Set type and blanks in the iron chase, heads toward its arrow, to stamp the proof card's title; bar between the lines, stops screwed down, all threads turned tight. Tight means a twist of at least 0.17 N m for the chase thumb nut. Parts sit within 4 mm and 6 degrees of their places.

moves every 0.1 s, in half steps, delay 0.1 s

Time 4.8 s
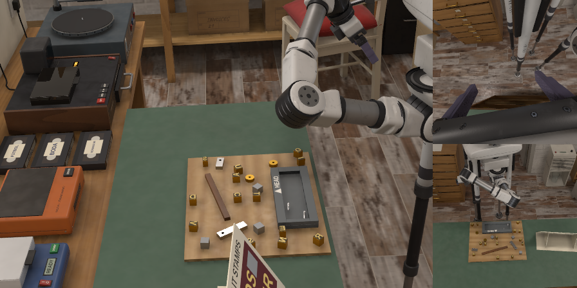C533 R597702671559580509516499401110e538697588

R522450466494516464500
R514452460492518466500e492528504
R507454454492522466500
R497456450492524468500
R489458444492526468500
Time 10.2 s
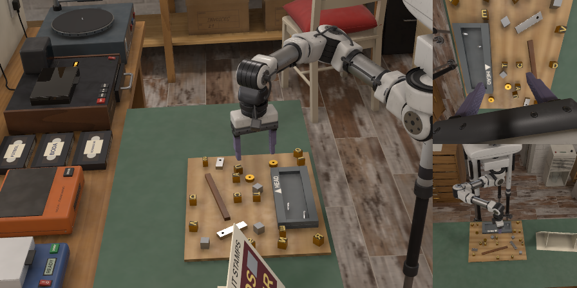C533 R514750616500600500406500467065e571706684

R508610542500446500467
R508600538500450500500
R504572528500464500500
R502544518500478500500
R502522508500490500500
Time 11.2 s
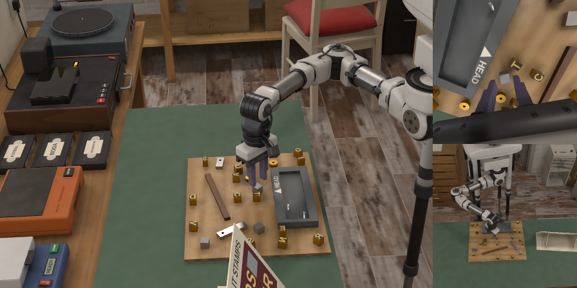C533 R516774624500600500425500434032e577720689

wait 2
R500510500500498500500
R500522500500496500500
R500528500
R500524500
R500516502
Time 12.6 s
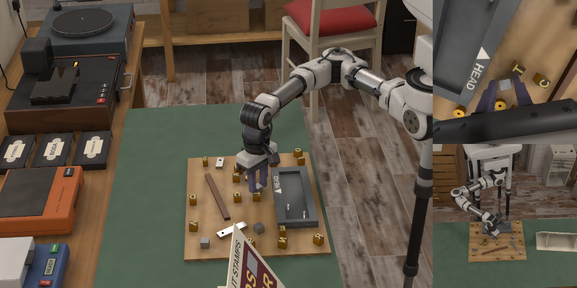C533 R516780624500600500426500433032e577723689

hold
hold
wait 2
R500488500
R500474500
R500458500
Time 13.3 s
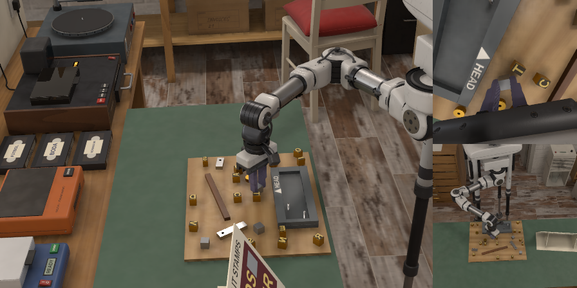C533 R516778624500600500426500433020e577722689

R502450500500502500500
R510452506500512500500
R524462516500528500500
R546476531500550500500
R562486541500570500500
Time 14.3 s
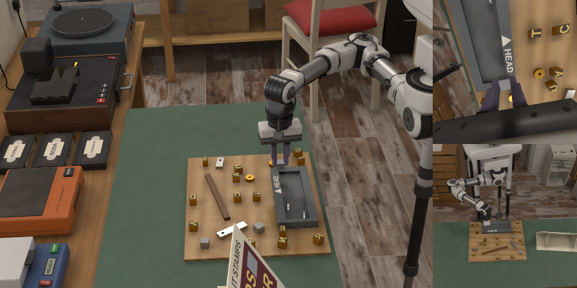C533 R533768635500600499400500495020e598716698

R504506502
R500504500500500500500
R500502500
R500502500
hold
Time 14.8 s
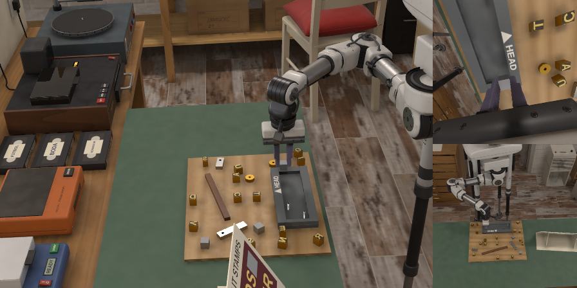C533 R534769636500600500400500499020e599717698

hold
hold
R500510498
R500522498
R500530498
R500528500500500502500
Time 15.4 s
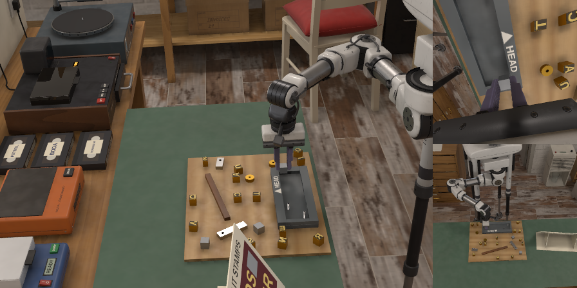C533 R534774636500600500400500499020e598718698

R498520502
R498512506
R498506504
R498504502500500500510
R498502500500500500507
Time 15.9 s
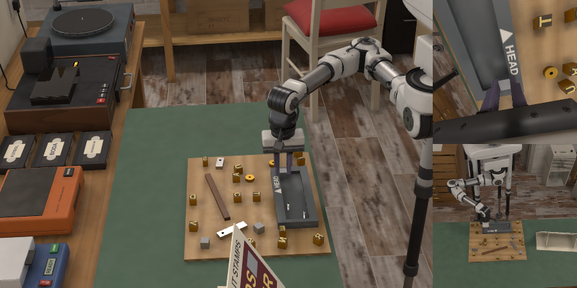C533 R534777636500600500400500499020e599720698

hold
hold
hold
hold
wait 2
R500484500
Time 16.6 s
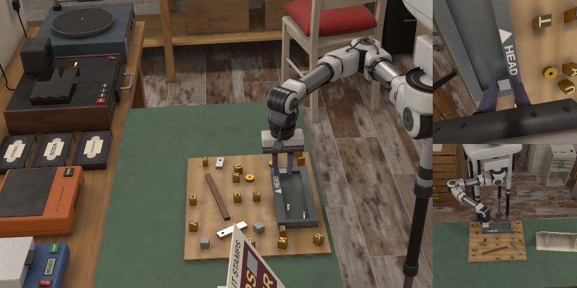C533 R534777636500600500400500499027e599720698

R498468498500502500500
R488464492500516500500
R476474482500536500504
R458486466500566500500
R441492453500592500500
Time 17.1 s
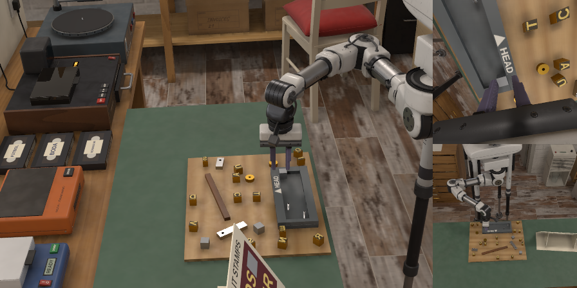C533 R531770634500600500401500516027e593716696

R433496445500606500500e414488463
R431500443500610500500e416490459
R431502443500610500500e419488453
R429500443502610502500e423490451
R429500443502612502500e427488447
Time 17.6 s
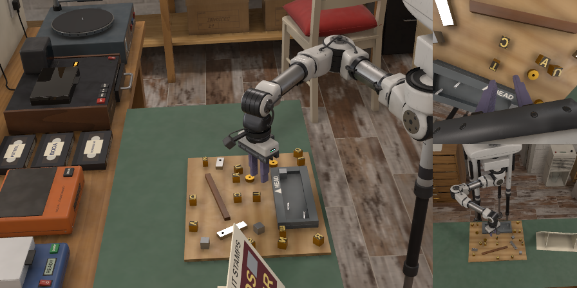C533 R513770620501600500455501589031e571712685

R429500443500612502500e431492445
R431500443500612502500
R431500443500610502500
R431500443500610500500
R429500443500610500500
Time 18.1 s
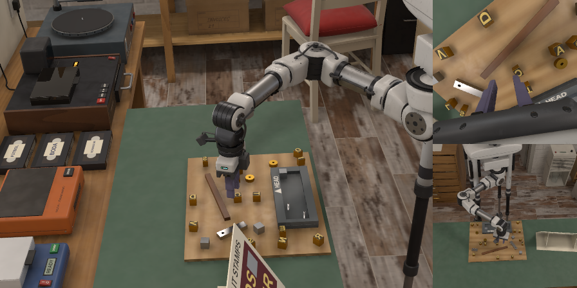C533 R495770606500600500549500587031e554710669

R429504443502612502500
R431506443502610502500
R437510447502604502500
R443512453500592502500
R458512468500566502500
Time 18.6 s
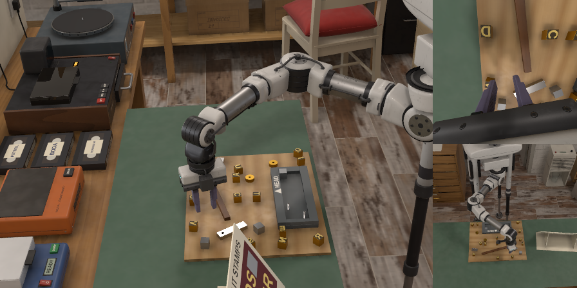C533 R477771592501600500599499511031e542710651

R476510482500540502500
R490506492
R496506498500504500500
R500506500500500500500
hold
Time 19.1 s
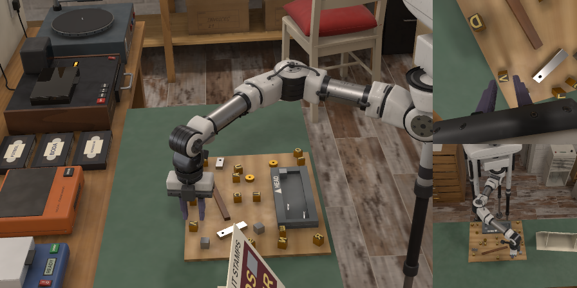C533 R472773588500600500599500485031e540711647

hold
hold
hold
R496512502500502500500
R494522504498504502500
R496528504
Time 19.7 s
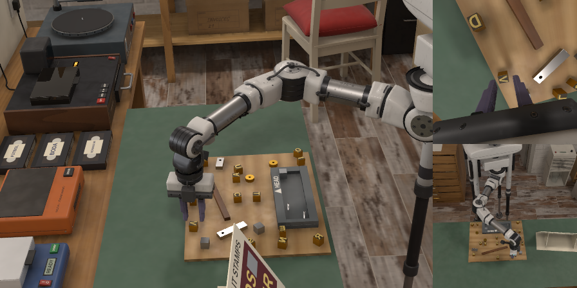C533 R472775588500600500599500484031e540712647

R500526502
R500518500
R500512500
R500504500
hold
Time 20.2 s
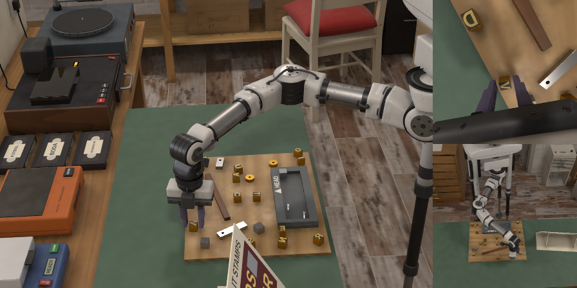C533 R472780589499600499599501483031e540714647

hold
R500500500500500500469
hold
hold
hold
hold
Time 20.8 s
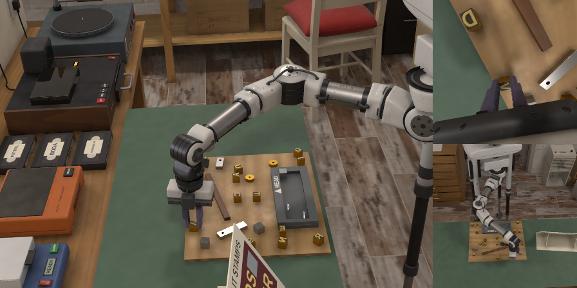C533 R472780589499600499599501483021e540714647

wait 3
R500488500
R500474500
R500456500
R502450502500498500500
R510454508500484500500
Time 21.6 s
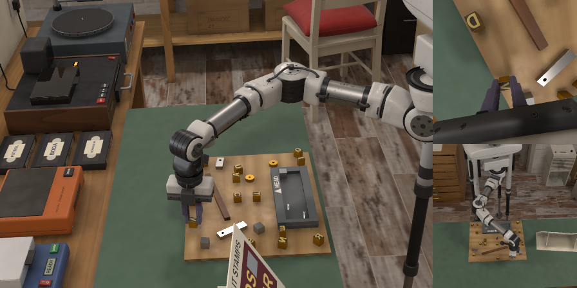C533 R472774589499600499599501484020e540710648

R524464516500464500500
R542476528500434500500e525492546
R560484541502408500500e535498562
R569492549502394498500e541504568
R571496549500390498500
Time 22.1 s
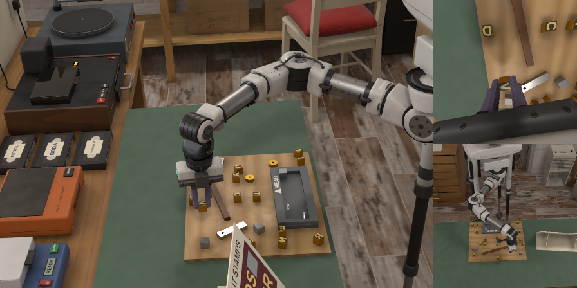C533 R482767595498600500593502536020e547708660

R571500549500390498500
R571500549500390498500
R571500549500388498500
R573500549500388498500
R573500551500388498500
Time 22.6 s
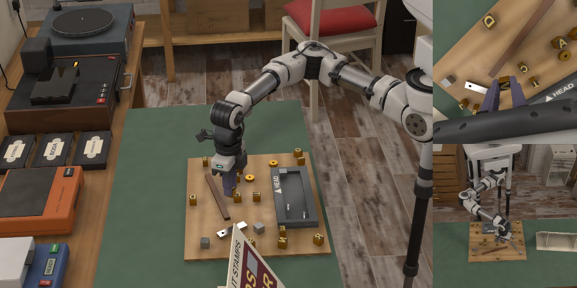C533 R502767609499600500513500599020e561709677

R571500551500388498500e563516555
R571500549500388498500e563524551
R571500549500388498500e567522549
R571502549500388498500
R571504549500390500500
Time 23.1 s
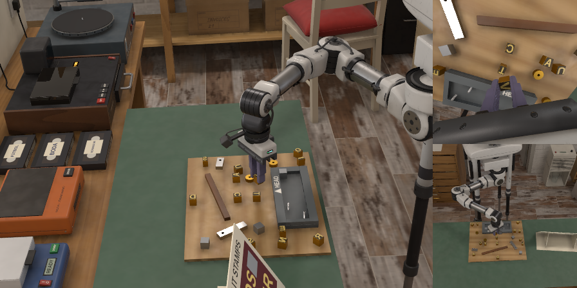C533 R519767620500600500431500572020e579714690

R567506547500398498500
R560506541500408498500
R542508528500434498500
R526506516500460500500
R510506508500482500500
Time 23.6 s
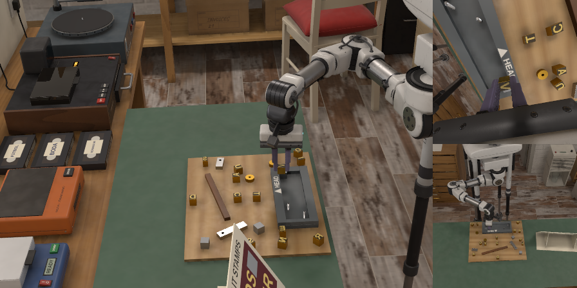C533 R534768630500600500400500504020e594717696

R502506502
R500506500
hold
hold
hold
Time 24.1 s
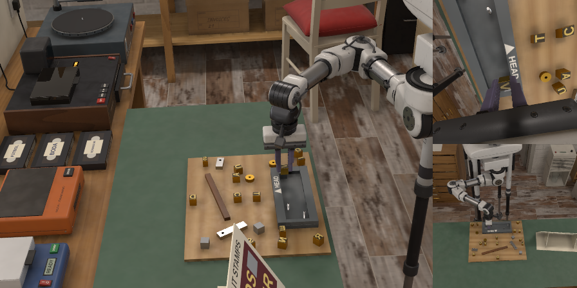C533 R535770630500600500400500499020e594718697

R500510500
R500522500
R500530500
R498530500e500520500
R498522502e500518500
R496512504
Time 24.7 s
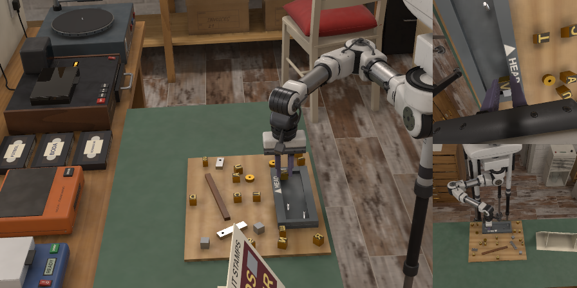C533 R534776630500600500400500499020e594722697

R496504504
R498502504500500500510
R498502502500500500508
hold
hold
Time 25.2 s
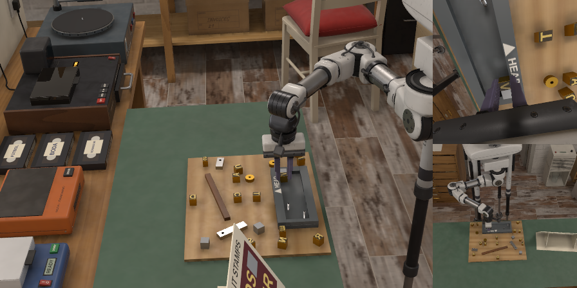C533 R534777631500600500400500499020e595722697

hold
hold
hold
hold
R500484500
R502468502
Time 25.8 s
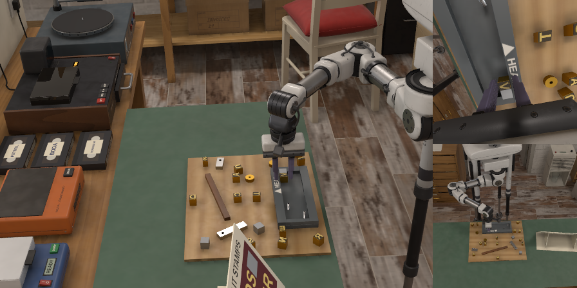C533 R534777631500600500400500499028e594722697

R510466514500494500500
R520476530500488500504
R535486556500478500500
R549492575500470500500
R555502581500468500500
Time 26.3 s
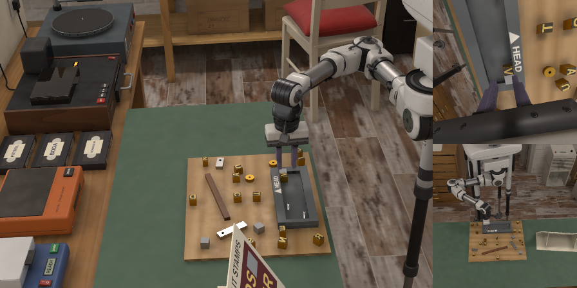C533 R539770639500600500401500488031e608720700

R551510575500470498500
R537514554500478498500
R524514534500486500500
R510510514
R502508504
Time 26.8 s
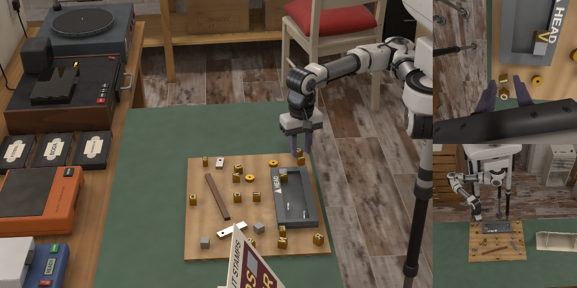C533 R549773653500600500405499468032e625723701

R500506500
hold
hold
hold
R500512500500498498500
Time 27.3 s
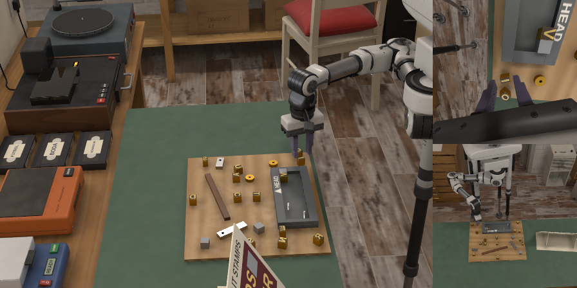C533 R549774654500600500405500468032e625723701

R502522498500496498500
R502528498
R500524498e502520500
R500518500
R500510500
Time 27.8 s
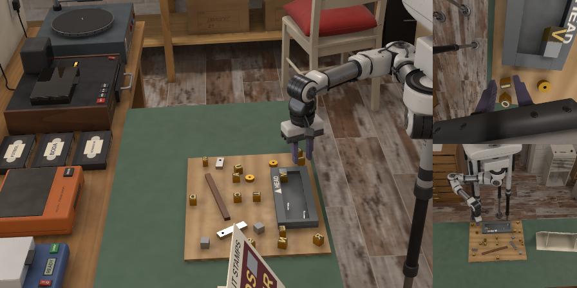C533 R549779653501600500406500467032e625727701

hold
hold
R500500500500500502468
hold
R500502500500500500500
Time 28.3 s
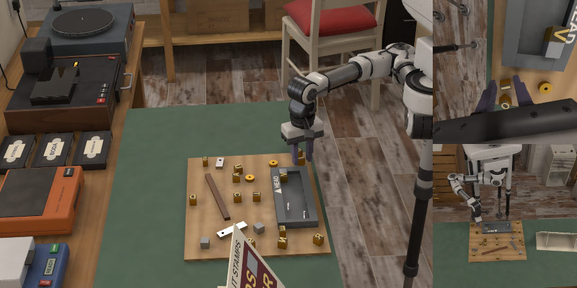C533 R550780653500600500406500467026e625727701

hold
hold
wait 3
R500488500
R500474500
R500458500
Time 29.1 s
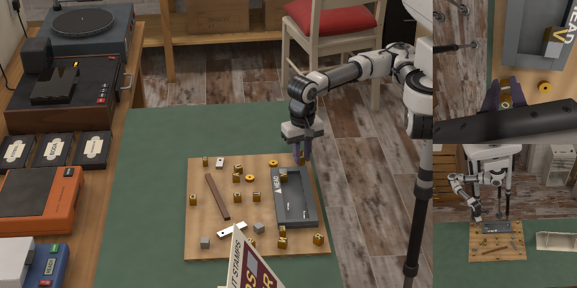C533 R549777653500600500406500467020e625726701

R498450498
R490454484500506500500
R480466464500512500500
R465478434500522500500
R451486409500530500500
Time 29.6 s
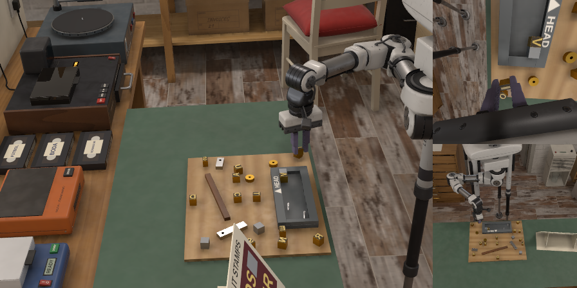C533 R546767646500600500403500475020e616719701

R447498399500534500500
R451506407500532500500
R465510434500524502500
R478508460500514502500
R490508482
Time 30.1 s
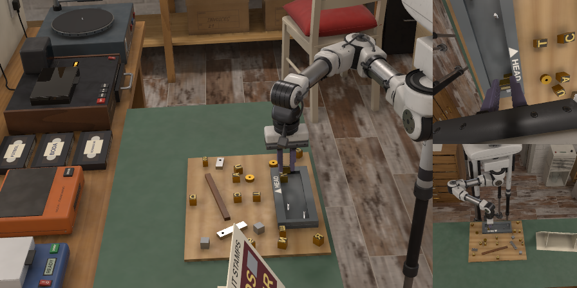C533 R535768627500600500400500498020e592716696

R496508494500502500500
R500506500
hold
hold
R500500500
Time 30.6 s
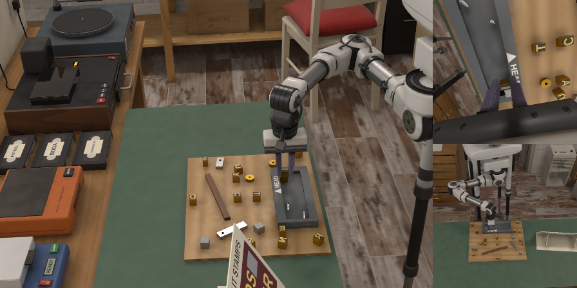C533 R534770626500600500400500499020e591716695

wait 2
R500510500
R500522500498500502500
R500528500
R500528502
R498522504
R496514504
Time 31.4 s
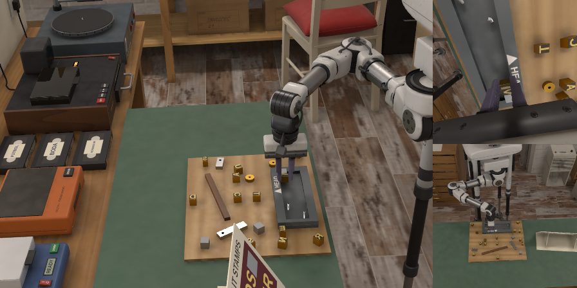C533 R534776626499600499400499499020e592720696

R496506504
R498502502500502500510
R498502502500502500508
hold
hold
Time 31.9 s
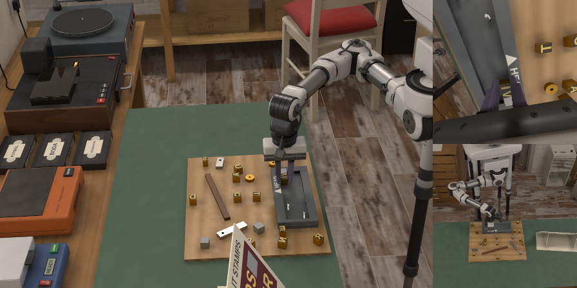C533 R534777627500600499400500500029e592720696

hold
hold
R500484500
R500468496
R498464480500502500500
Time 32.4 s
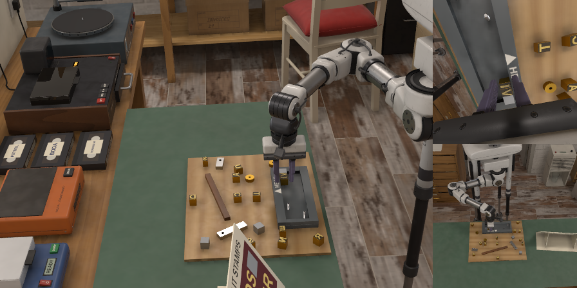C533 R534773626499600499400499500028e591718696

R497476454500508500504e456492482
R493486418502514500500
R489492390502518500500
R487496374500522500500
R487500372500522500500
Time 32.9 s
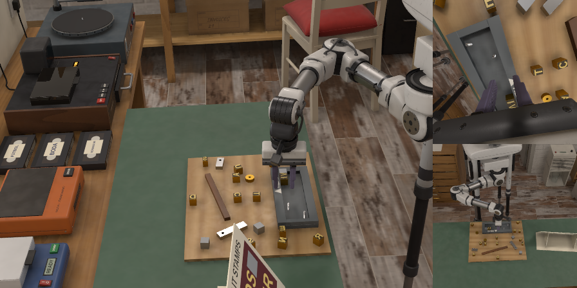C533 R531770602500600500401500515032e571715685

R489504374500522500500
R489506374500522500500
R489508378498522500500
R489512388498520500500
R493512418500514500500
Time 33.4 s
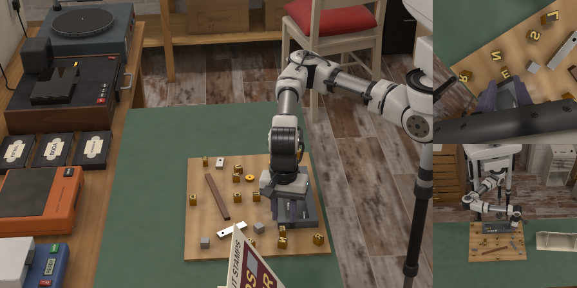C533 R528771574500600500405500531032e547712661

R495508450500508500500
R498506480
R500506494
R500506500
R500504500
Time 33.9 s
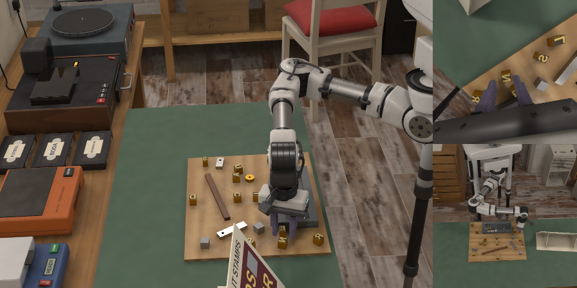C533 R528773567501600500406500534032e543713655

hold
hold
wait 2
R496512500498502500500
R494522500
R494528500
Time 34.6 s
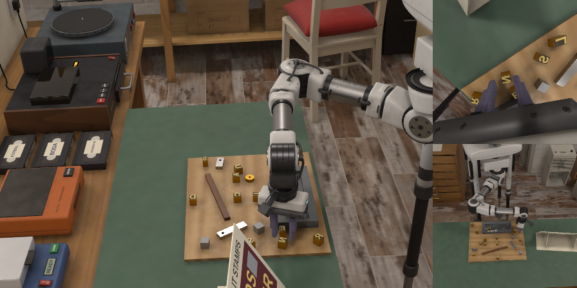C533 R527776567501600499406501535032e544714655

R496524500
R500518500500502500500
R500510500
hold
hold
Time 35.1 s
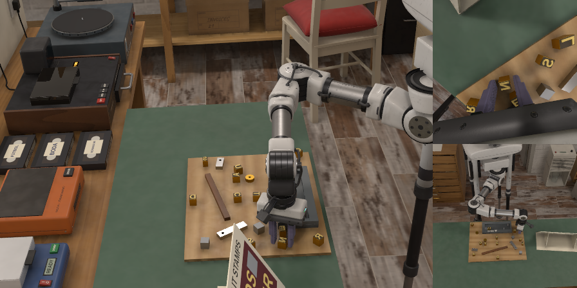C533 R527780567501600499407501536032e543716655

R500500500500500500468
hold
hold
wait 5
R500488500
R500474500
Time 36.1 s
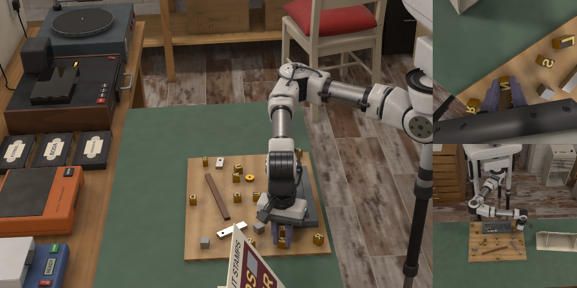C533 R527780567501600499407501536020e543716655

R500458500
R500450504
R502454520500496500500e512486516
R506464542500490500500
R509476576500484500500
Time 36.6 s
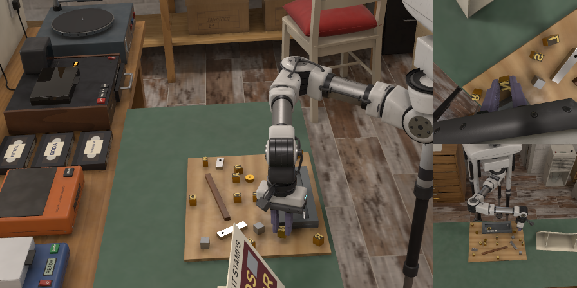C533 R527769570500600499406501534020e546712659

R513486604500480500500
R515494618500478500500
R515498618502478500500
R515500618502478500500
R515504618502476498500
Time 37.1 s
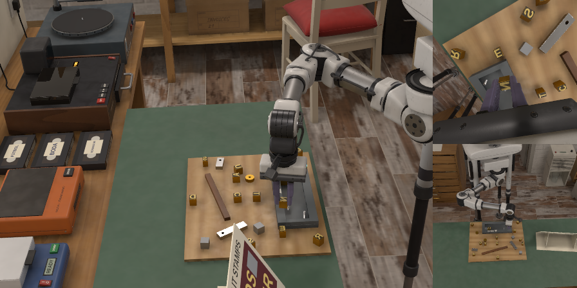C533 R531767597500600499401500517020e567713682

R515508616500478498500e599524565
R513508604500480500500e593522553
R511508576502486500500e570516537
R507504546502490500500
R502506520
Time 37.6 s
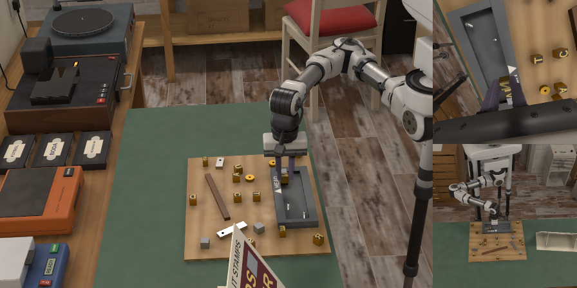C533 R535768622500600500400500500020e587718694

R500506506
R500506500
hold
hold
hold
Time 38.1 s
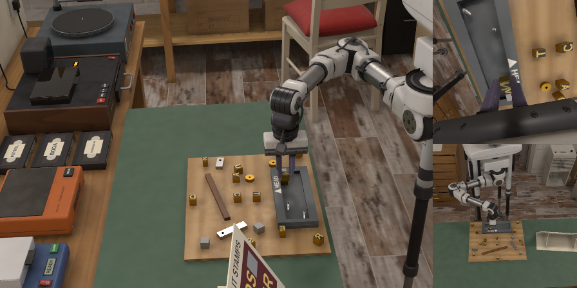C533 R535770623500600500400500499020e588718694

R500510500
R500522500
R500530500498500500500
R498530500
R498522502
R496512504
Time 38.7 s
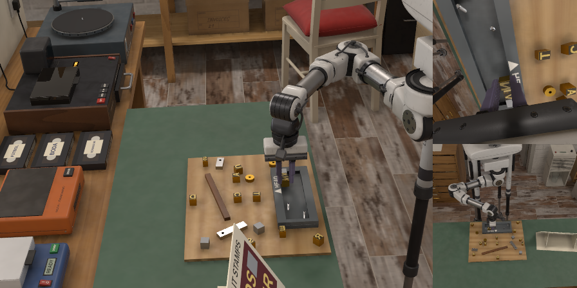C533 R534776623500600499400500499020e588721695

R498506504
R498502502500500502510
R498502502500500502508
hold
hold
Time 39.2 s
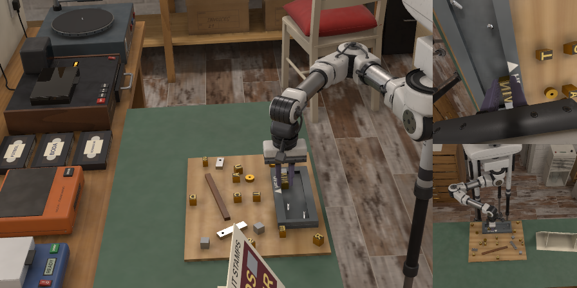C533 R534777624500600499400500499030e589722695

hold
hold
hold
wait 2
R500482500
R500466502500502500500
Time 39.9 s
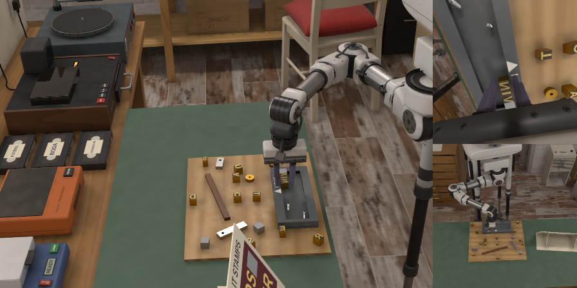C533 R534777624499600499400499499028e589721695

R506466518500510500500
R514476540500520500504
R523484572500534498500
R531490598500546498500
R535498610500552498500
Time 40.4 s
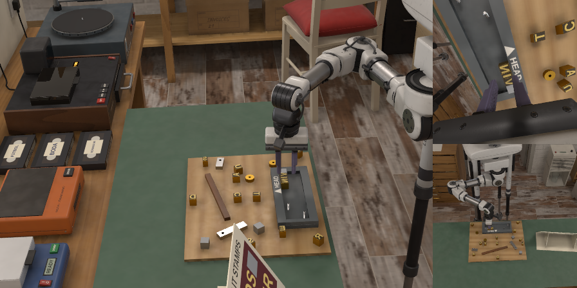C533 R537770634500600499401500517031e603718699

R537506612502554500500e612508515
R535512608502552500500e602510507
R533512598502548500500e586512501
R523510572500534498500
R514510544500520500500
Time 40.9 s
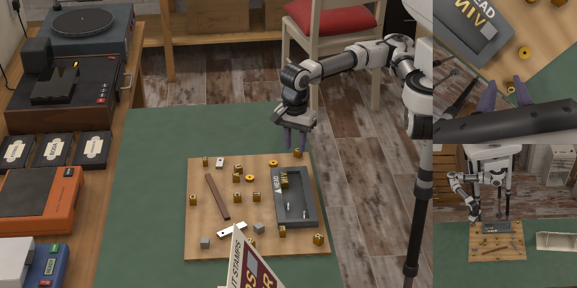C533 R546772661500600500419500558032e627721701

R506510518502510500500
R502506506502504500500
R500504500
hold
hold
